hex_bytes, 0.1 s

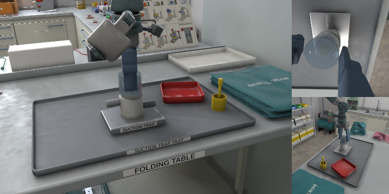R -46 256 655, 0 100 0, 9 0 -100, 70. Base. Camera 379, -1 40 92, 100 3 0

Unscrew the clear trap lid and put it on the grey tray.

7AD7FB7FF805811AB637D800800800
